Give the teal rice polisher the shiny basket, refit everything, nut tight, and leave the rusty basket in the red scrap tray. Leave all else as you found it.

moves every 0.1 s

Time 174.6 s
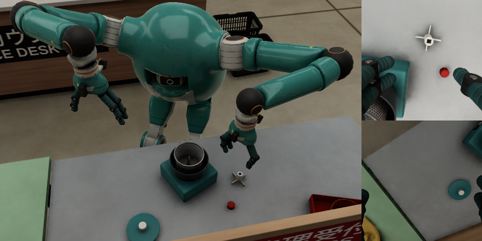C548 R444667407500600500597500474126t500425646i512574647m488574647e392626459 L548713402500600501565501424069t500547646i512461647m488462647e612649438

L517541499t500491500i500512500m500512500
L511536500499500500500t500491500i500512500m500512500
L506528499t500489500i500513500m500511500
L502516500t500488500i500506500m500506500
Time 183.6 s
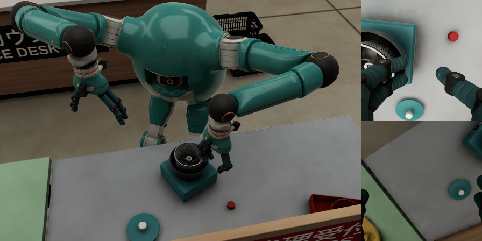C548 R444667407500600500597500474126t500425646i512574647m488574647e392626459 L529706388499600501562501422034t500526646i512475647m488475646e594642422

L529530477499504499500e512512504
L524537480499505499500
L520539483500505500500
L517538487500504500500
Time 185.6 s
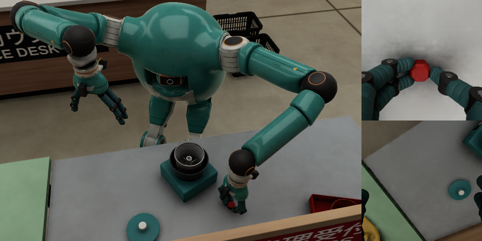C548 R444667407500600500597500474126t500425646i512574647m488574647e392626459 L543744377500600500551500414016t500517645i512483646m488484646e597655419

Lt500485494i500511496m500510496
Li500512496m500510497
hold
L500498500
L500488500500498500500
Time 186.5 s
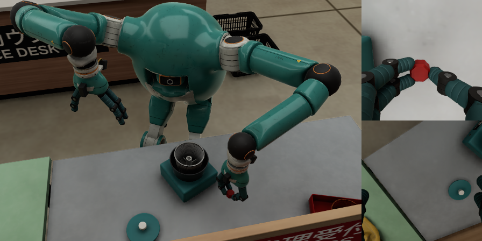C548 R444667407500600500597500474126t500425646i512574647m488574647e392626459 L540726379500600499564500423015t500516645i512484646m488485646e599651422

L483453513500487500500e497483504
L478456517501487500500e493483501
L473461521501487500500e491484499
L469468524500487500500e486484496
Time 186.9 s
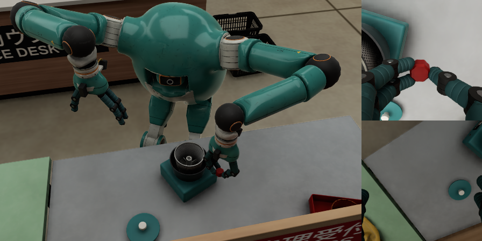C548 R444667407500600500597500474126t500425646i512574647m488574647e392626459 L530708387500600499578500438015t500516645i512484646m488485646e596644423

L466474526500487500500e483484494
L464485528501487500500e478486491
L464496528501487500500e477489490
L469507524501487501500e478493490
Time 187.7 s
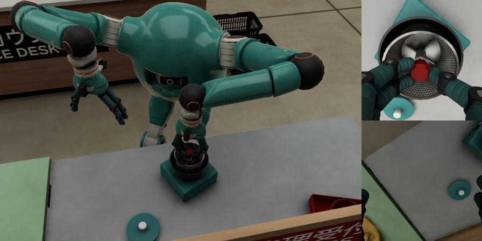C548 R444667407500600500597500474126t500425646i512574647m488574647e392626459 L509710403500600500593500464015t500516645i512484646m488485646e581637416

hold
L500500500
hold
L500500500500499500500
L500501499500492500500
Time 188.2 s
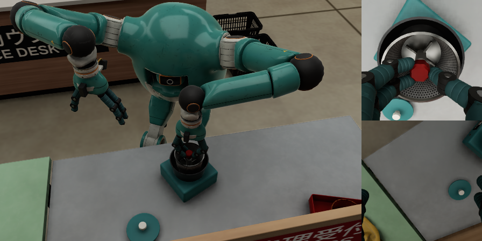C548 R444667407500600500597500474126t500425646i512574647m488574647e392626459 L509710403500600500594500465015t500516645i512484646m488485646e581638415

L501502499500486500500
L500503500500490500500
L500504500
L500505500
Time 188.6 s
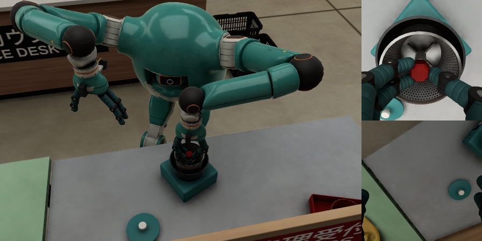C548 R443667407500600500597500474126t500425646i512574647m488574647e392626459 L509712403500600500597500478015t500516645i512484646m488485646e581638415

L500505500
L500505500
L500500500
hold
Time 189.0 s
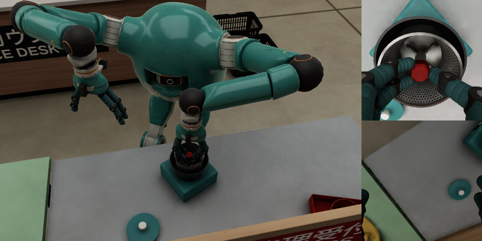C548 R444667407500600500597500474126t500425646i512574647m488574647e392626459 L509713403500600500597500478015t500516645i512484646m488485646e581639415

hold
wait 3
L500501499500523500500
L499501499499545500500
L499501499499553500500e501505498
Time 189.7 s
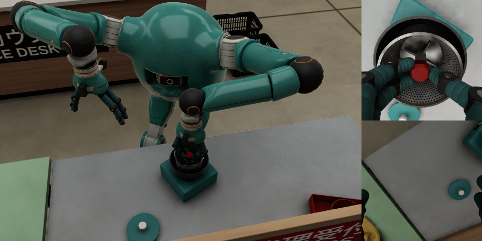C548 R444667407500600500597500474126t500425646i512574647m488574647e392626459 L509713403500600500585500447015t500516645i512484646m488485646e581640414

L499501499500554500500
L499501499500554499500
L499501500499555499500e499504498
L500501500499555500500
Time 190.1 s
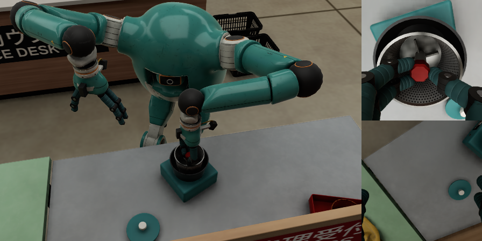C548 R443667407500600500597500474126t500425646i512574647m488574647e392626459 L508713403500600500519500402014t500516645i512484646m488485646e581642413

L500501500500554500500
L500501500500554499500e499503498
L500501500499554499500
L500501500499554500500
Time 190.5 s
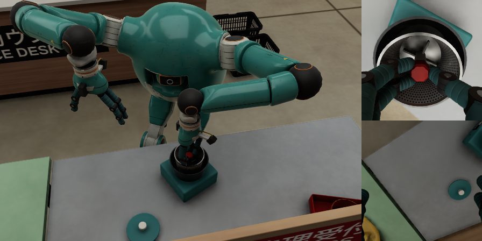C548 R443667407500600499597500474126t500425646i512574647m488574647e392626459 L508713403500600500441500419015t500516645i512484646m488485646e581644413

L500501500499554500500
L500501500499555500500e500503499
L500501500500554500500
L500501500500554500500
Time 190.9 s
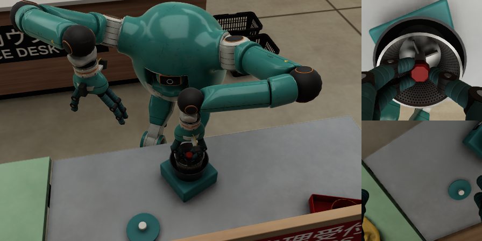C548 R444667407500600499597500474126t500425646i512574647m488574647e392626459 L508713404500600500401500488015t500516645i512484646m488485646e582646412

L500501499499554500500e501505499
L501501499499554500500
L501501499499554500500
L500501499499555500500e500504499
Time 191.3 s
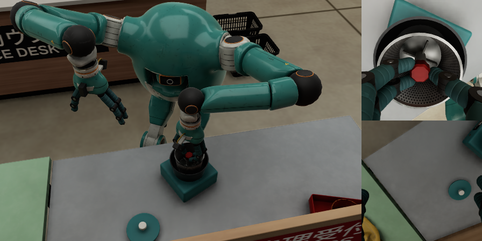C548 R443667407500600500597500474126t500425646i512574647m488574647e392626459 L508713404500600500423500564014t500516645i512484646m488485646e582649411

L500501499500555500500
L500501499500554500500e502502500
L500501499499554500500
L500500499499554500500
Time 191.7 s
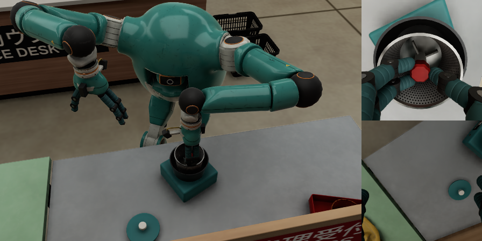C548 R444667407500600500597500474126t500425646i512574647m488574647e392626459 L509713404500600500494500600014t500516645i512484646m488485646e583650411

L500500499500555500500
L500500499500555500500e499503499
L500499499499554500500
L500499499499554500500
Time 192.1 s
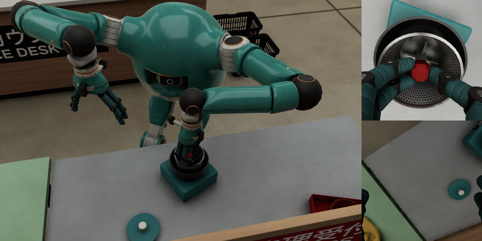C548 R444667407500600499597500474126t500425646i512574647m488574647e392626459 L509713404500600500569500572015t500516645i512484646m488485646e583652411

L500499499500551500500e500501500
L499499499500532500500
hold
hold
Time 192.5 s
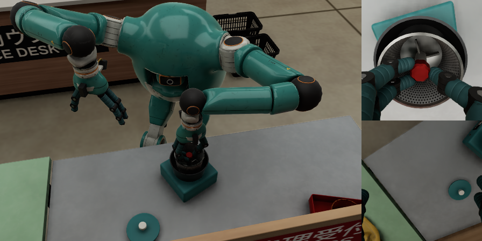C548 R444667407500600500597500474126t500425646i512574647m488574647e392626459 L509713403500600500595500531015t500516645i512484646m488485646e583653411

L500499500500500500500
hold
Lt500490496i500509497m500507497
Lt500497499i500503499m500502499
Lt500501500i500499500m500499500
L499498500t500502500i500498500m500498500
L499498500500496500500t500503500i500497500m500497500
L500498501500477500500t500503500i500496500m500496500
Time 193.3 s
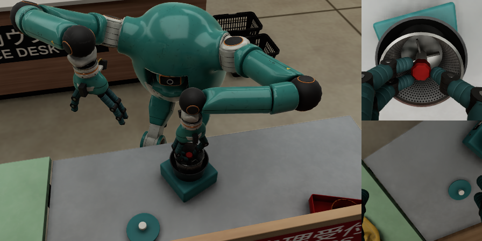C548 R444667407500600500597500474126t500425646i512574647m488574647e392626459 L509712403500600500593500538021t500520645i512481647m488483646e583653411

L500499501500457500500i500498500m500497500
L500500501500448500500i500499500m500498500
L500500501501446500500t500501500i500499500m500498500e499495501
L499500500501446500500t500501500
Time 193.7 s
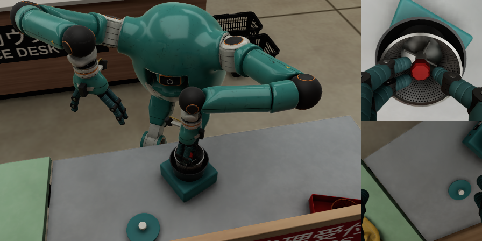C548 R444667407500600500597500474126t500425646i512574647m488574647e392626459 L509712404500600500539500592025t500521645i512479647m488480646e583651411

L499500500500446500500t500501500
L499500500500446500500t500501500e500495501
L500500500500446501500
L500500499500446501500e500495502
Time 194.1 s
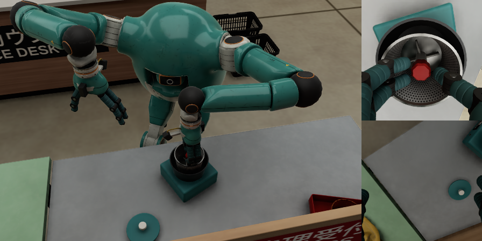C548 R443667407500600500597500474126t500425646i512574647m488574647e392626459 L509712404500600500460500592027t500522645i512479647m488479646e583649411

L499500500500446500500
L499500500501445500500e498494501
L500500499501446501500
L500500499500446500500
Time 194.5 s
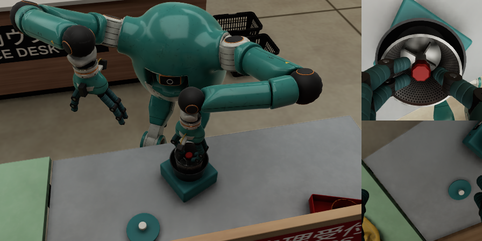C548 R444667407500600500597500474126t500425646i512574647m488574647e392626459 L508712403500600500406500533027t500522645i512479647m488479646e582647412

L500500499500446500500e497495501
L499500499500446500500
L500500499500446501500
L500500500500446501500e500495502
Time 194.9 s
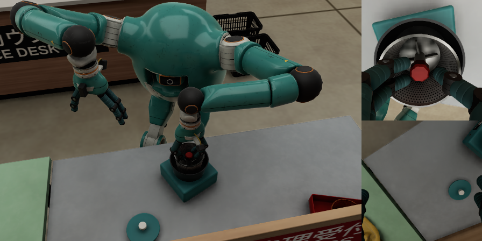C548 R443667407500600500597500474126t500425646i512574647m488574647e392626459 L508712403500600499411499454027t500522645i512479647m488479646e582646412

L501500500501446500500
L501500500501446500500e498493502
L501500499500446500500
L501500499500446500500
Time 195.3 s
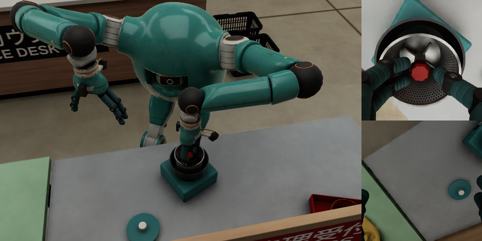C548 R444667407500600500597500474126t500425646i512574647m488574647e392626459 L509712403500600500473500404027t500522645i512479647m488479646e582643413

L501501500500446501500e499496502
L500500500500446501500
L500500500501446500500e498493502
L501501500501446500500
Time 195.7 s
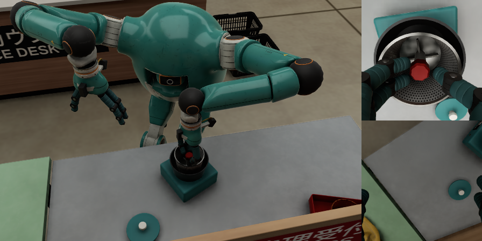C548 R444667407500600500597500474126t500425646i512574647m488574647e392626459 L509712403500600500552500415027t500522645i512479647m488479646e581641414

L501501501500446501500
L501501501500445501500
L501501500501449500500t500496500i500504500m500504500e498494502
L500501500501468500500t500495500i500505500
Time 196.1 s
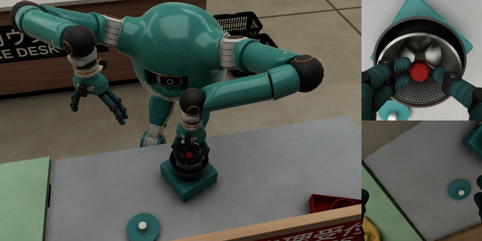C548 R444667407500600500597500474126t500425646i512574647m488574647e392626459 L509713403500600500596500474024t500521645i512480647m488480646e581639415

L499501500500489500500t500495500i500505500m500504500
Lt500495500i500505500m500504500
L500500500500504500500t500499500i500501500m500499500
L500500500500523500500t500493497i500505498m500504498
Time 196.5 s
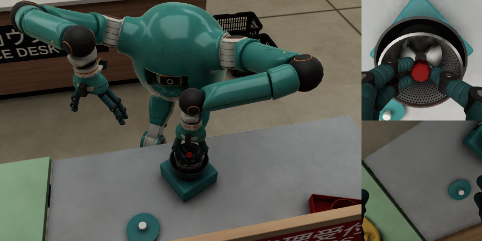C548 R444667407500600500597500474126t500425646i512574647m488574647e392626459 L509713403500600500596500471018t500518646i512483647m488483646e581638415

L500501499499543500500t500487494i500510496m500509497
L500501499499552500500t500483492i500514494m500512495e502504499
L499500499500554499500i500513495m500511496
L499500499500554499500t500487495i500512496m500510497
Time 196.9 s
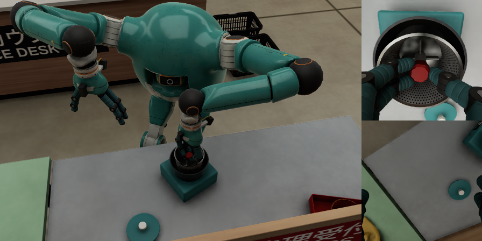C548 R443667407500600500597500474126t500425646i512574647m488574647e392626459 L509713403500600500548500412015t500516645i512484646m488484645e581641414

L500500500499554500500t500490496i500509497m500507498
L500500500499554500500e501503499
L500500500500554499500
L500500500500554499500t500488495i500511496m500509497
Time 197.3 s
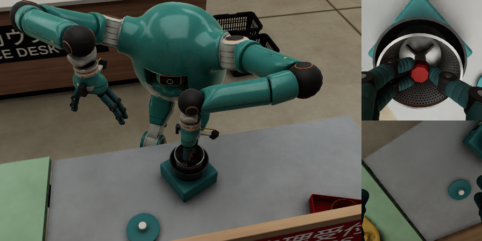C548 R443667407500600500597500474126t500425646i512574647m488574647e392626459 L508713403500600500469500405015t500516645i512484646m488484646e581643413

L500500500499555500500t500486495i500512496m500510497e500504499
L500500500499555500500t500485493i500513495m500511496
L500500500499554500500
L500500500500554500500i500513495e500504499
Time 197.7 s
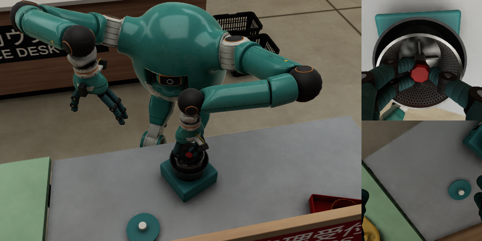C548 R443667407500600500597500474126t500425646i512574647m488574647e392626459 L508713403500600500409500458015t500516645i512484646m488485646e582645412

L500500500500554499500
L500500500499554500500
L501500499499554500500e502502500
L501500499499554500500
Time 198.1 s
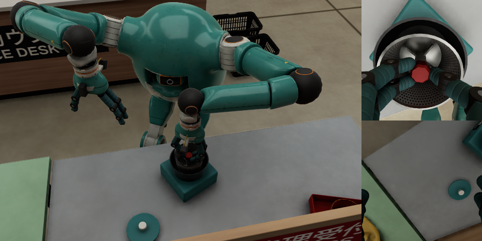C548 R444667407500600499597500474126t500425646i512574647m488574647e392626459 L508713404500600500407500538015t500516645i512484646m488485646e582647412

L500500499499554500500
L501500499500554500500
L501500499500555500500e501502500
L500500499499555500500
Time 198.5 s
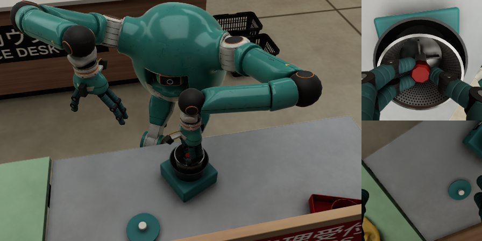C548 R444667407500600500597500474126t500425646i512574647m488574647e392626459 L509713404500600500465500594015t500516645i512485646m488485645e582649411

L500499499499554500500
L500500499499554500500
L500500499499554500500e501502500
L500499499500554500500
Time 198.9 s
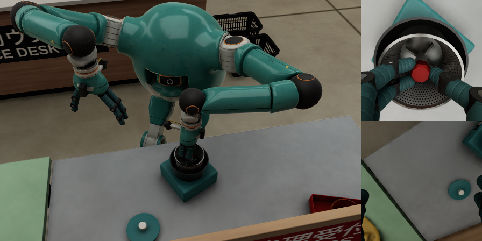C548 R444667407500600500597500474126t500425646i512574647m488574647e392626459 L509713404500600500544500590015t500516645i512485646m488485645e583651411

L500500499500554500500
L500500499499555500500
L500500499499551500500e500501500
L500499499500532499500
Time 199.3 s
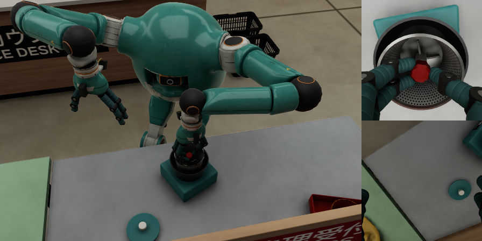C548 R444667407500600500597500474126t500425646i512574647m488574647e392626459 L509713404500600500594500535015t500516645i512485646m488485645e583653411

L500499499500511500500t500489496i500508497m500506498
hold
Lt500488496i500509497
Lt500490496i500508497m500506498
Lt500497499i500503499m500502499
L500500500t500501500i500499500m500499500
L500499500t500502500i500498500m500498500
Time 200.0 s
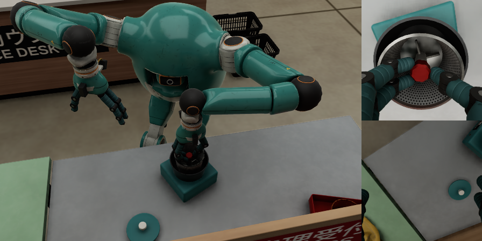C548 R444667407500600500597500474126t500425646i512574647m488574647e392626459 L509713404500600500595500531018t500518645i512483646m488484646e583653411

L500499500500496500500t500503500i500497500m500497500
L500499500500477500500i500497500m500497500
L500499501500457500500m500498500
L499499501501448500500t500502500i500498500m500498500
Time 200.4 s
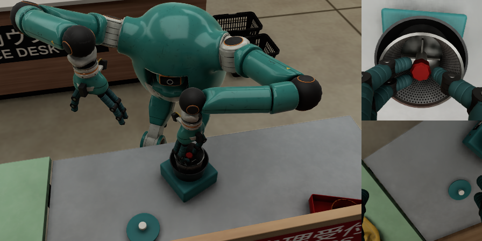C548 R444667407500600500597500474126t500425646i512574647m488574647e392626459 L509713404500600500573500568023t500520645i512480646m488481646e583652411

L499499501501446500500e500494501
L499499501500446500500i500499500m500498500
L500500500500446500500t500501500m500498501
L500501500500446501500e500494502
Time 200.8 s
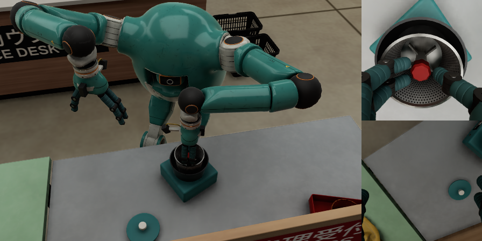C548 R443667407500600500597500474126t500425646i512574647m488574647e392626459 L509713404500600500500500600026t500522645i512479646m488479646e583651411

L499500500500446501500
L499499500501446501500
L499500500501445500500
L500500499500446500500e498492502
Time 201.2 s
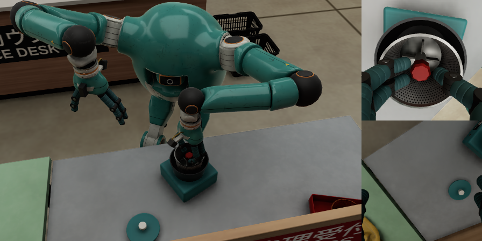C548 R444667407500600500597500474126t500425646i512574647m488574647e392626459 L508713404500600500427500568027t500522645i512479646m488478647e582649411

L499500499500446500500
L499500499500446501500
L500500499500446501500
L501500499501446500500e499494502
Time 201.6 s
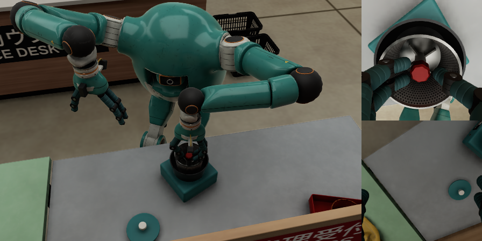C548 R444667407500600500597500474126t500425646i512574647m488574647e392626459 L508713403500600500400500493027t500522645i512479646m488478647e582647412

L500500500501446500500
L499499500500446500500
L500500499500446500500
L501500499500446501500e499495502
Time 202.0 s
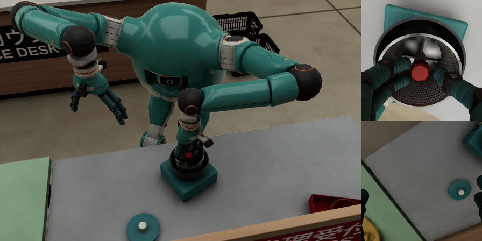C548 R444667407500600500597500474126t500425646i512574647m488574647e392626459 L508713403500600500437500422027t500522645i512479646m488478647e581645413

L501500499500446501500
L501500500501445500500e501492503
L501500500501446500500
L501500500500446500500
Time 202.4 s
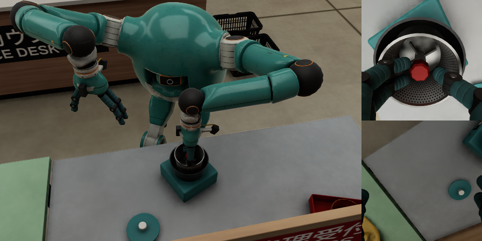C548 R443667407500600500597500474126t500425646i512574647m488574647e392626459 L509712403500600500514500401027t500522645i512479646m488478647e581642414

L501500500500446500500
L501501500500446501500e499493503
L500501501500446501500
L500501501501446500500
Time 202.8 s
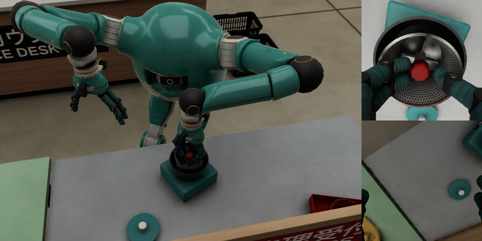C548 R444667407500600500597500474126t500425646i512574647m488574647e392626459 L509713403500600499582500442027t500522645i512479646m488478647e581639415

L500501501501450500500t500496500i500504500m500505500
L500501500500468500500i500505500
L500501500500488500500t500496500m500506500
Lt500496500i500505500m500506500
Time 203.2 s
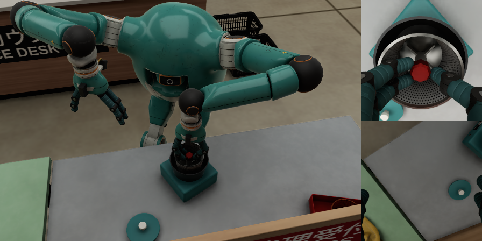C548 R443667407500600500597500474126t500425646i512574647m488574647e392626459 L509713403500600500598500478019t500519645i512483647m488483647e581639415

L500500500500504500500t500498500i500501500m500501500
L500500499500523500500t500494498i500505498m500504498e501500500
L500501499500543500500t500488495i500509496m500509496
L500501499500553500500t500484493i500513495m500513495
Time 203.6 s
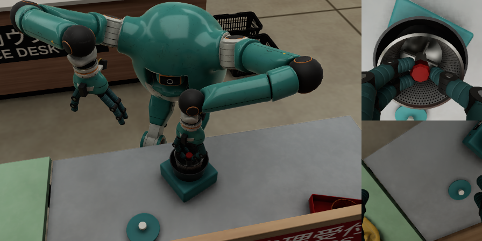C548 R444667407500600500597500474126t500425646i512574647m488574647e392626459 L509713403500600500579500439016t500517645i512484646m488485646e581639414

L500500499499554500500m500512495e501505499
L500500499499554500500t500485493i500513495
L500500500499555500500
L500500500500554499500t500485494e500503498
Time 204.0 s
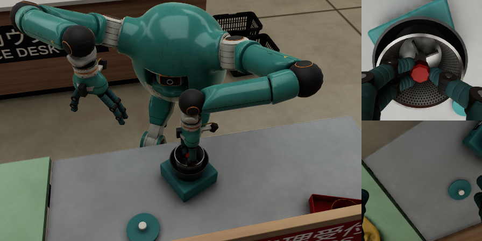C548 R443667407500600500597500474126t500425646i512574647m488574647e392626459 L509714403499600500509500400015t500516644i512484646m488485646e582642414

L500500500500554499500
L500500500499554499500
L500500500499554500500e501504499
L500500500500555500500
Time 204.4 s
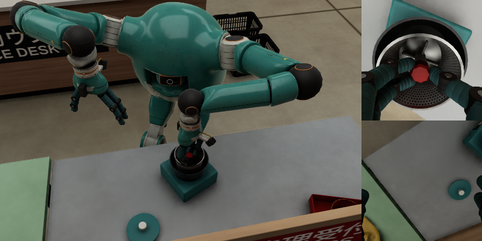C548 R443667407500600500597500474126t500425646i512574647m488574647e392626459 L508714403500600500433500425015t500516645i512484646m488485646e581644413

L500500500500555500500
L500500500499554500500e500504499
L500500500499554500500
L500500500499554500500
